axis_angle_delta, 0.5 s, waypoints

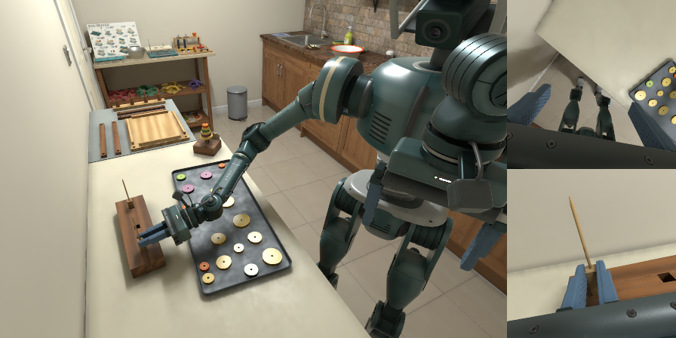R 564 -496 79, 90 -41 -15, -41 -91 0, 15. L 474 81 403, 0 0 -100, 0 -100 0, 110. Base. Camera 807 68 690, -65 -49 -57, -60 80 0

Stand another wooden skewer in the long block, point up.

right position: 0.0 0.0 -1.2; rotation: 0.82 0.16 0.55 0.1; gripper: 3.0
left position: 0.0 0.0 0.0
